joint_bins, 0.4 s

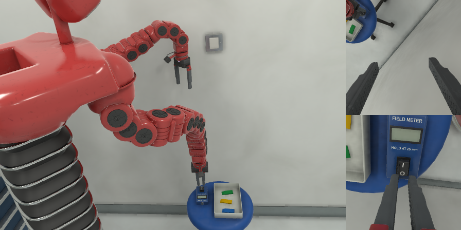R joints 20 25 -21 -12 -21 -8 -8, 542 -38 618, 7 8 -99, -74 68 0, 15. L joints 50 37 -31 4 20 -38 19, 655 170 1075, 0 0 -100, 0 100 0, 80. Torso joints 695. Camera -205 -924 1705, 50 71 -50, 78 -62 -10

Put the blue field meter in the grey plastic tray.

161 129 110 122 105 132 155 241 128 128 128 128 128 128 128 255 128
